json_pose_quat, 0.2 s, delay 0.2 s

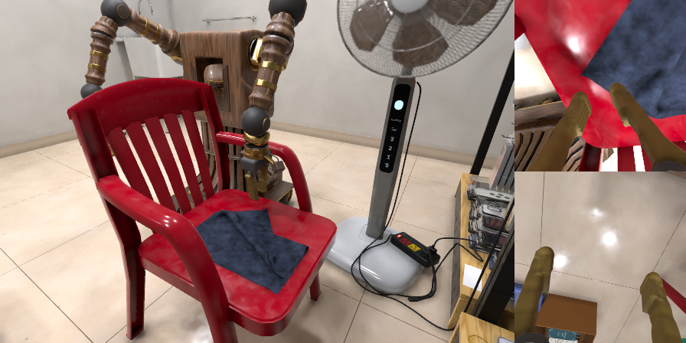R 475 -239 452, 0 0 -100, 0 100 0, 100. L 406 412 440, -11 -3 -99, 99 -1 -11, 24. Camera 986 797 826, -75 -50 -42, -56 83 0
{"right": {"position": [0.475, -0.239, 0.452], "rotation": [0.001, 0.000, -1.000, 0.000], "gripper": 0.100}, "left": {"position": [0.406, 0.412, 0.440], "rotation": [0.027, -0.709, -0.703, 0.050], "gripper": 0.024}}

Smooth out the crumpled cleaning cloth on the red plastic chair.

{"right": {"position": [0.475, -0.239, 0.453]}, "left": {"position": [0.395, 0.416, 0.425], "rotation": [0.016, -0.719, -0.694, 0.035]}}
